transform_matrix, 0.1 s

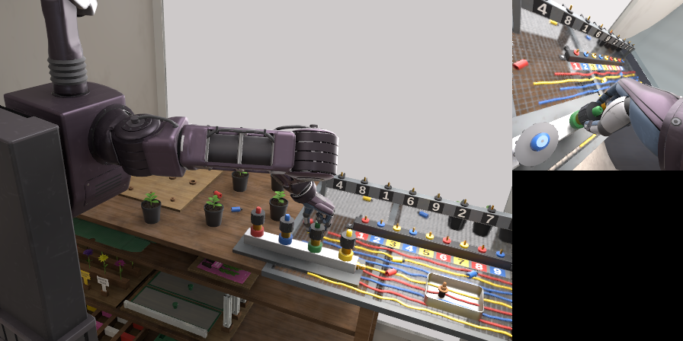R 455 -372 115, -1 1 -100, 70 -72 -1, 18, tips 13 18 105, 12 61 106, 5 36 56, -8 34 51, -18 33 45. Base. Camera -480 -747 773, 76 46 -45, 54 -84 5
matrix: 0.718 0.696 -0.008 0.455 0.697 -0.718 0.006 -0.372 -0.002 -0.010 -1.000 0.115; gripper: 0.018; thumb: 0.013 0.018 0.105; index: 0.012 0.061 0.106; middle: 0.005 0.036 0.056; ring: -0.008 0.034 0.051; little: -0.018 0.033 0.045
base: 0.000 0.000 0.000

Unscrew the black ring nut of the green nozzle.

matrix: 0.338 0.941 -0.002 0.455 0.941 -0.338 0.002 -0.371 0.001 -0.003 -1.000 0.115; gripper: 0.003; thumb: 0.013 0.032 0.101; index: 0.014 0.045 0.102; middle: 0.005 0.036 0.054; ring: -0.008 0.034 0.049; little: -0.018 0.033 0.044
